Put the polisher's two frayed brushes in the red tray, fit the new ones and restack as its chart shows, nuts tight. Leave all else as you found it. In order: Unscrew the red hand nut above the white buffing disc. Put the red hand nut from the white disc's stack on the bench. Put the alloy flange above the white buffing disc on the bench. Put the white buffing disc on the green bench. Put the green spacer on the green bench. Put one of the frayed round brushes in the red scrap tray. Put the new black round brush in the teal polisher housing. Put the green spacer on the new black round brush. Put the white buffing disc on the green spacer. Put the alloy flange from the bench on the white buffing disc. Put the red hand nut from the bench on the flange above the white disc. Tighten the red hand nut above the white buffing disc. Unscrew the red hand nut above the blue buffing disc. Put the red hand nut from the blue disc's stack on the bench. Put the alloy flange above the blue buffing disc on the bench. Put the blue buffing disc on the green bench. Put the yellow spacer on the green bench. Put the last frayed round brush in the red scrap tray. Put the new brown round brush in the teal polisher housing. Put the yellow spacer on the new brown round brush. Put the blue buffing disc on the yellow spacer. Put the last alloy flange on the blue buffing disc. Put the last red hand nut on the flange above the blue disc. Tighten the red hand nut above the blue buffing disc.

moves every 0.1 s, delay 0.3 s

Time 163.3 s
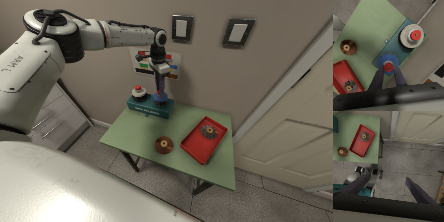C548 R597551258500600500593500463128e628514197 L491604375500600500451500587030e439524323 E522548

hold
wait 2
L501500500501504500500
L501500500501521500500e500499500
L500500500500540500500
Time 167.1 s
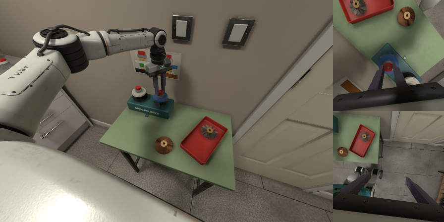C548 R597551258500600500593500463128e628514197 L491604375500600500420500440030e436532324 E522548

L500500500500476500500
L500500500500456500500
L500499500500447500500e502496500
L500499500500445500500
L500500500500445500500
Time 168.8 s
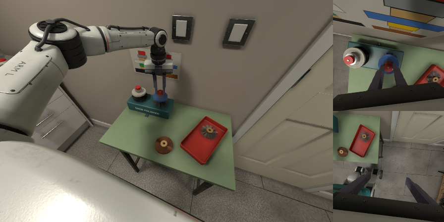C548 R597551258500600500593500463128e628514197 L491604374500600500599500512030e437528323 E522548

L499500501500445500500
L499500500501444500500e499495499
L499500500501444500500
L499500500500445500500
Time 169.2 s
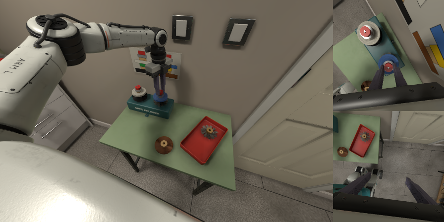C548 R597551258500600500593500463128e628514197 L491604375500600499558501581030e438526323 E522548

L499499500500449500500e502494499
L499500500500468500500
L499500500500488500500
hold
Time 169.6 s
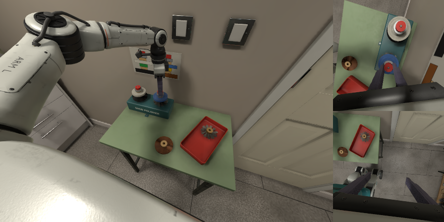C548 R597551258500600500593500463128e628514197 L491604375500600500479500598030e438525323 E522548

hold
L499500500500500500510
L499500500500500500509
hold
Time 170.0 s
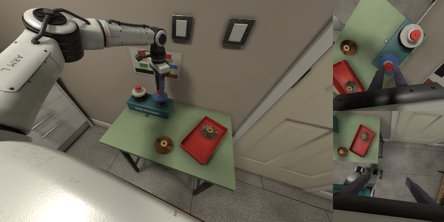C548 R597551258500600500593500463128e628514197 L491604375500600500452500588030e439523323 E522548

hold
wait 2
L501499500500504500500
L501499500500523500500
L500500500500544500500
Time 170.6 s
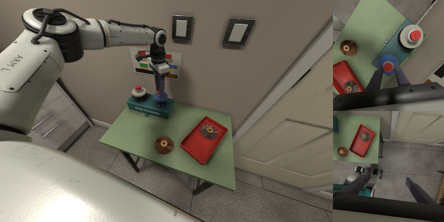C548 R597551258500600500593500463128e628514197 L491604375500600500452500588039e439524323 E522548

L499501500501554500500e497503501
L500501500500555500500
L501500500500555500500
L500500499500555500500e498502500
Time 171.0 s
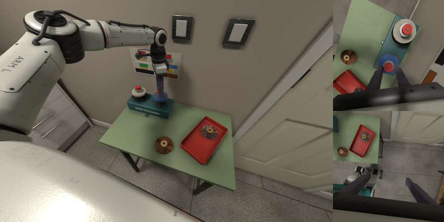C548 R597551258500600500593500463128e628514197 L491604375500600500474500596039e438525323 E522548

L500500500500555500500
L500500500500556500500
L500500500500556500500
L500500500500555500500e500501500
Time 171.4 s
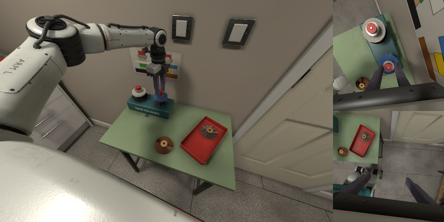C548 R597551258500600500593500463128e628514197 L491604375500600500561500579039e437526323 E522548

L500500500500555500500
L500500500501555500500
L500500500501555500500
L500500500500555500500e500501500
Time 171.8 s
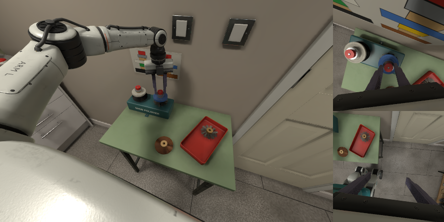C548 R597551258500600500593500463128e628514197 L491604375500600500600500508039e437528323 E522548

L500500500500555501500
L500499500500556500500
L500500500500556500500e499503500
L500500501500555500500
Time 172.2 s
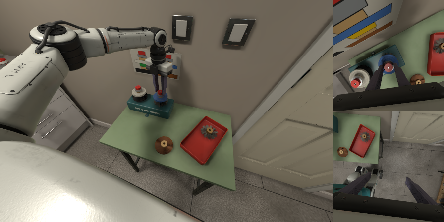C548 R597551258500600500593500463128e628514197 L491604375500600500573500432039e436529323 E522548

L501500500500555500500
L500501500500555500500e498501499
L499501500501555500500
L500499500501552500500
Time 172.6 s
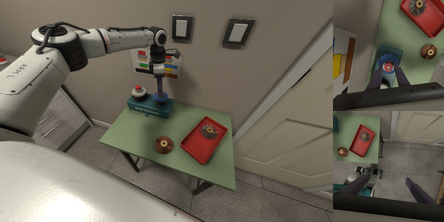C548 R597551258500600500593500463128e628514197 L491603375500600500499500400039e437531324 E522548

L500500500500532500500
L500500500500511500500
L500500500500502500500
L500500500500500500461
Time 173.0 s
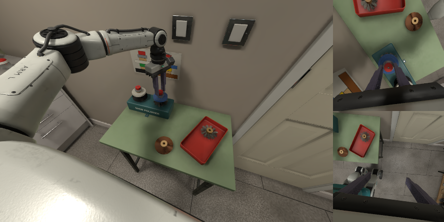C548 R597551259500600500593500463128e628514197 L491604375500600500427500432039e436532324 E522548

hold
hold
hold
L500500500500496500500
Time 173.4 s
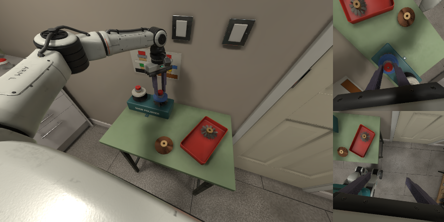C548 R597551258500600500593500463128e628514197 L491604375500600500420500440039e436532324 E522548

L500500500500477500500e501497500
L500500500500456500500
L500500500500447500500
L500500500500445500500e502495500
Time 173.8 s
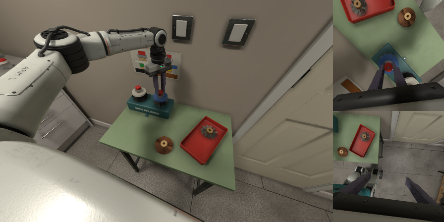C548 R597551258500600500593500463128e628514197 L491604375500600500422500438030e436532324 E522548

L500500500500445500500
L500500500500445500500
L500500500500444500500e501498500
L500500500500444500500
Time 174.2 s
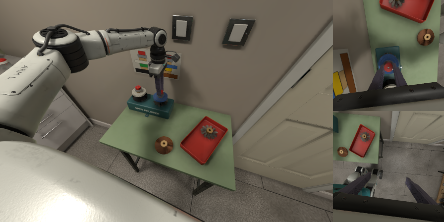C548 R597551258500600500593500463128e628514197 L491604375500600500483500401030e436531324 E522548

L500500500500445500500e502496500
L500500500500445500500
L500500500500445500500
L500500501500444500500e502495499
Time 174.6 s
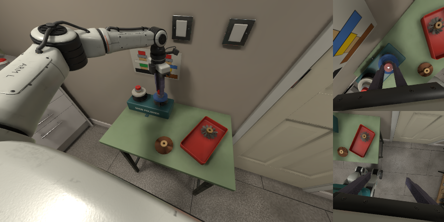C548 R597551258500600500593500463128e628514197 L491604375500600500561500421030e436530324 E522548

L500500501500444500500
L500500501500445500500
L500500501500445500500e500495498
L500500501500444500500
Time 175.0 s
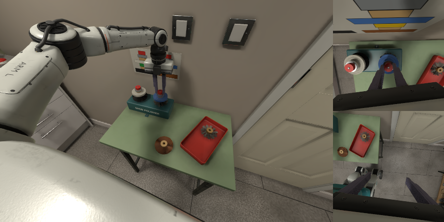C548 R597551258500600500593500463128e628514197 L491604375500600500600500492030e437528323 E522548

L500500501500444500500
L500500500500445500500e500494498
L500500500500445500500
L500500500500445500500
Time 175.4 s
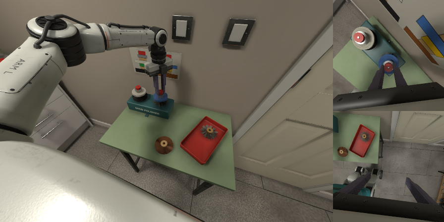C548 R597551259500600500593500463128e628514197 L491604375500600500573500568030e438527323 E522548

L499500500500445500500
L499500500500448500500e501495499
L499500500500467500500
L500500500500488500500
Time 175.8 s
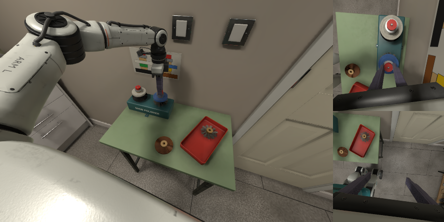C548 R597551259500600500593500463128e628514197 L491604375500600500499500600030e438525323 E522548

hold
hold
L499500500500500500510
hold
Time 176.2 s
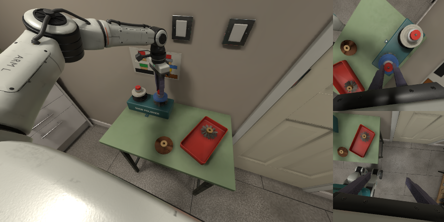C548 R597551258500600500593500463128e628514197 L491603375500600500452500587030e439524323 E522548

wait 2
L500500500
hold
L501500500500504500500
L500500500500522500500
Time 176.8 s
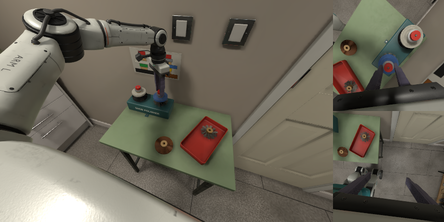C548 R597551258500600500593500463128e628514197 L491604375500600500451500587040e439524323 E522548

L500500500500540500500
L500500500500549500500e498503500
L500500500500550500500
L500500500500551500500
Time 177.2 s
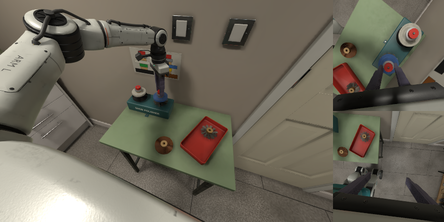C548 R597551258500600500593500463128e628514197 L491604375500600500464500593040e439524323 E522548

L500500500500551500500e498503500
L500500500500551500500
L500500500500550500500e499501500
L500501500500550500500
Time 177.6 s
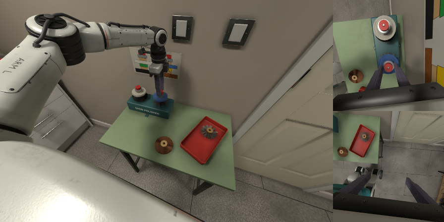C548 R597551258500600500593500463128e628514197 L491603375500600500536500593040e438526323 E522548

L500500500500551500500
L500500500500551500500
L500500500500551500500e500501500
L500500500500551500500
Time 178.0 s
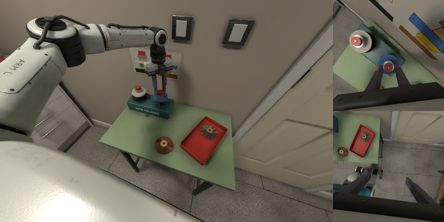C548 R597551259500600500593500463128e628514197 L491604375500600500590500543040e437527323 E522548

L501500500500551500500
L500500500500550500500
L499500500500550500500e499501500
L500500500501551500500
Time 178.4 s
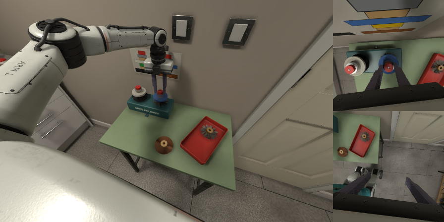C548 R597551258500600500593500463128e628514197 L491603375500600500595500468040e437528323 E522548

L500500500501551500500
L500500500500551501500e501502500
L500500500500551500500
L501500500500550500500
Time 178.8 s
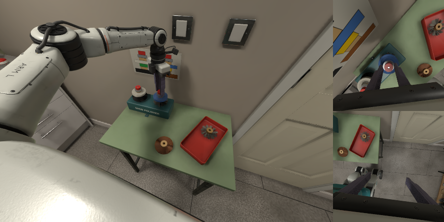C548 R597551259500600500593500463128e628514197 L491604375500600500547500411040e436530324 E522548

L500501500500550500500e500501500
L500500500500551500500
L500499500500547500500
L500500500500530500500
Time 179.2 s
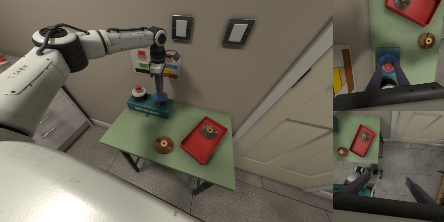C548 R597551258500600500593500463128e628514197 L491604375500600500473500404040e436532324 E522548

hold
hold
L500500500500500500460
hold
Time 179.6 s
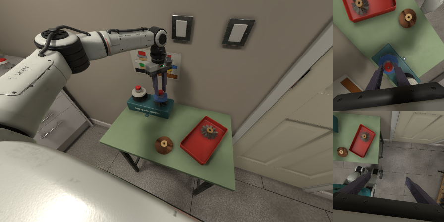C548 R597551258500600500593500463128e628514197 L491604375500600500421500439040e436532324 E522548

hold
hold
hold
hold
L500500500500496500500
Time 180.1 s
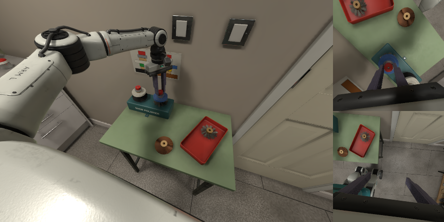C548 R597551258500600500593500463128e628514197 L491604375500600500420500440033e436532324 E522548

L500500500500476500500e500495499
L500500500500456500500
L500500500500447500500
L500500500500445500500
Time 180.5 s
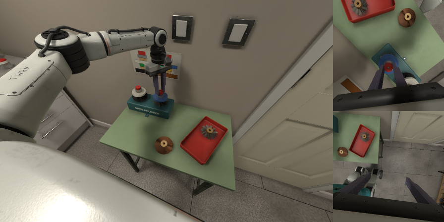C548 R597551258500600500593500463128e628514197 L491604375500600500424500435030e436532324 E522548

L500500500500445500500e501496500
L500500500500445500500
L500500500500444500500
L500500500500444500500e500496499
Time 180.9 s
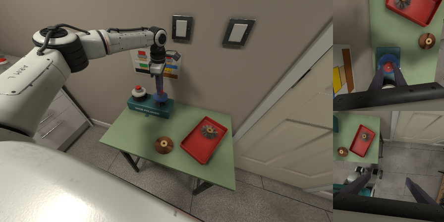C548 R597551258500600500593500463128e628514197 L491604375500600500493500400030e436531324 E522548

L500500500500445500500
L500500500500445500500
L500500500500444500500e502496500
L500500500500444500500
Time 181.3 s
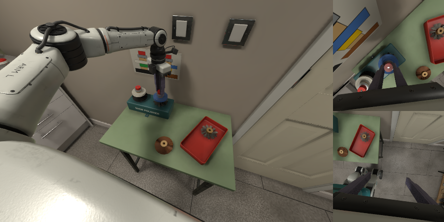C548 R597551258500600500593500463128e628514197 L491604375500600500569500428030e436530324 E522548

L500500500500445500500
L500500500500445500500e502494499
L500500500500445500500
L500500500500444500500
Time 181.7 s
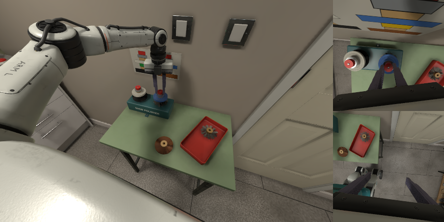C548 R597551258500600500593500463128e628514197 L491603375500600500600500502030e437528323 E522548

L500500500500444500500
L500500500500445500500e502495499
L500500500500445500500
L500500500500445500500
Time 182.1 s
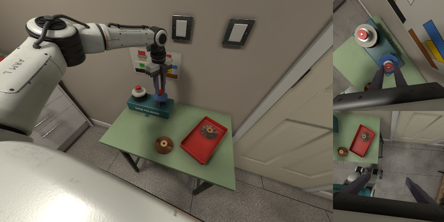C548 R597551258500600500593500463128e628514197 L491603375500600500566500575030e437527323 E522548

L500500500500445500500e501494498
L500500500500448500500
L500500500500467500500
hold
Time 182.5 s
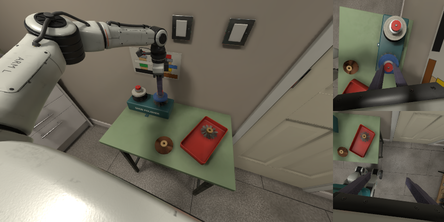C548 R597551258500600500593500463128e628514197 L491603375500600500489500599030e438525323 E522548

hold
L500500500500500500500
L500500500500500500510
L500500500500500500509
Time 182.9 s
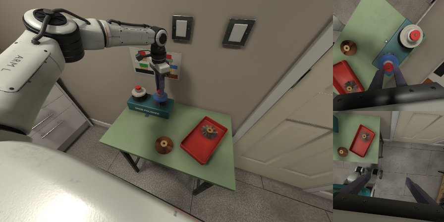C548 R597551258500600500593500463128e628514197 L491603375500600500452500588030e439524323 E522548

hold
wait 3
L500500500500504500500
L500500500500522500500
L499500500500541500500e498501500
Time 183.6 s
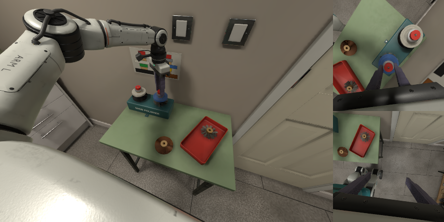C548 R597551258500600500593500463128e628514197 L491603375500600500452500588039e439524323 E522548

L500500500500551500500
L500500500500553500500
L500500500500553500500
L500500500500553500500e499504501
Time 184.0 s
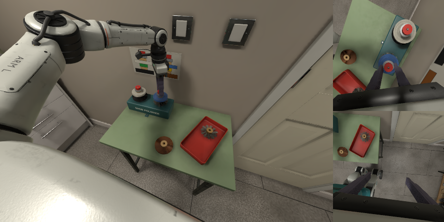C548 R597551258500600500593500463128e628514197 L491603375500600500482500598039e438524323 E522548

L500500500500553500500
L500500500500553500500e499501500
L500500500500553500500
L500500500500549500500
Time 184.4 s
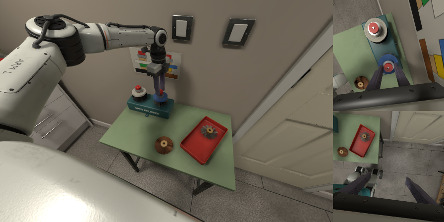C548 R597551258500600500593500463128e628514197 L491603375500600500557500582039e437526323 E522548

L500501500500530501500
L500500500500511500500
L500500500500502500500
L500500500500500500461
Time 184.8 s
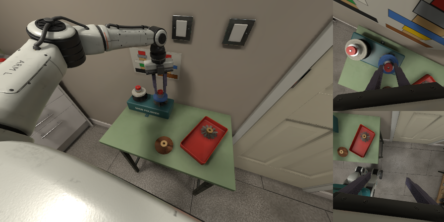C548 R597551259500600500593500463128e628514197 L491603375500600500596499527039e437528323 E522548

hold
L500500500
hold
hold
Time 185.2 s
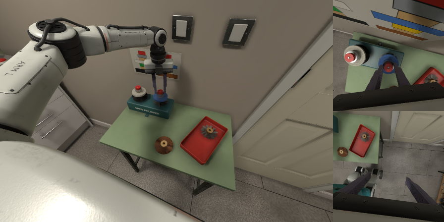C548 R597551258500600500593500463128e628514197 L491603375500600500600500508039e437528323 E522548

hold
L500500500500496500500
L500500500500478500500e501495499
L500499500500458500500
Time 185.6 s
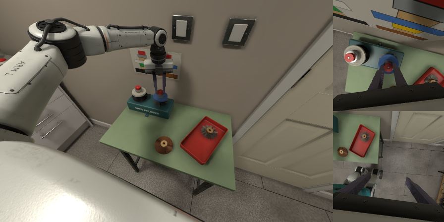C548 R597551258500600500593500463128e628514197 L491603375500600500600500509030e437528323 E522548

L500499500500449500500
L500498500500447500500
L500498500500447500500e502495499
L500499500500447500500
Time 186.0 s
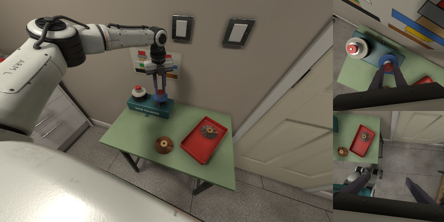C548 R597551258500600500593500463128e628514197 L491603375500600500595500531030e437527323 E522548

L500499500500448500500
L500499500500448499500e500494499
L500499500500447499500
L500499500500450500500
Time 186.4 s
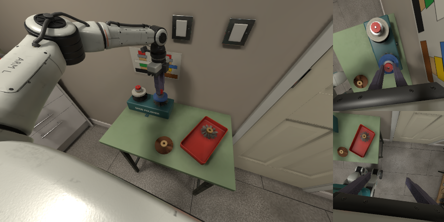C548 R597551258500600500593500463128e628514197 L491603375500600500545500589030e438525323 E522548

L500500500500469500500
L500500500500489500500
hold
hold
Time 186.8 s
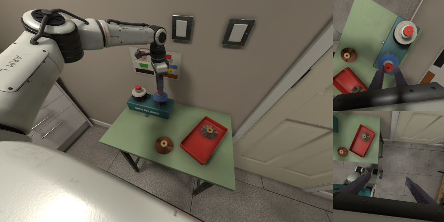C548 R597551259500600500593500463128e628514197 L491602375500600500461500592030e438524323 E522548

L500492499500511500500
L499484497500524500500e498491498
L495481484500537500500e484487495
L490486469500547500500e469489493
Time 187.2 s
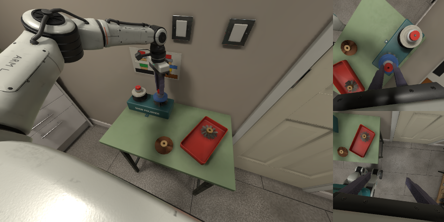C548 R597551258500600500593500463128e628514197 L491602375500600500452500588030e438524323 E522548

L486503461500552500500e464496493
L486522459499553501500
L489538465499553501500
L492547473499552500500
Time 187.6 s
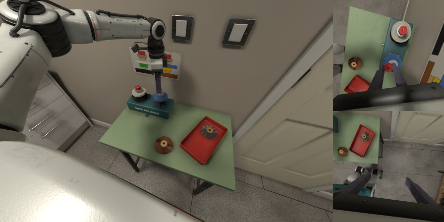C548 R597551258500600500593500463128e628514197 L489596368500600501502499600030e431519320 E522548

L494552481499552500500e492521502
L495554487500553500500e498521503
L498553492500553500500e502524504
L499550495500551500500e507525505
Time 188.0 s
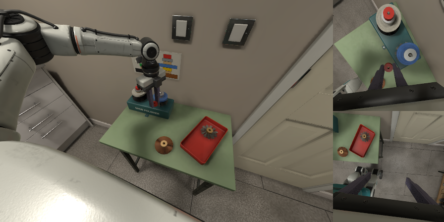C548 R597551258500600500593500463128e628514197 L484610353500600500573500569030e419525319 E522548

L499539498500542500500e505519503
L499525500500530500500e505511502
L500514500500516500500e503505501
L500507500e500503500
